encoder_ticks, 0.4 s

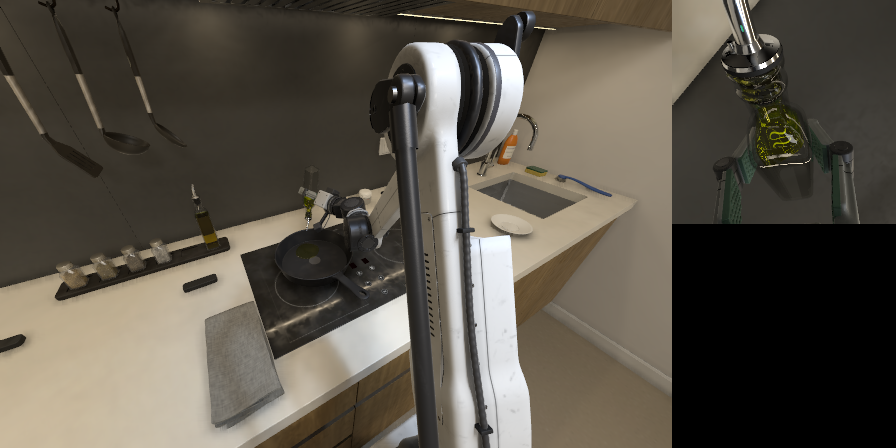R joints 17 32 145 76 32 -40, 820 -116 1080, 97 23 -12, -11 78 62, 43. Torso joints 297. Base. Head -27 34. Camera 59 159 1491, 73 -38 -56, -46 -89 0
2247,2416,3698,2917,2407,1597,43,297,0,0,2048,1736,2439

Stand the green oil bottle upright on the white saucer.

2279,2421,3671,2852,2450,1886,34,297,0,0,2048,1738,2438
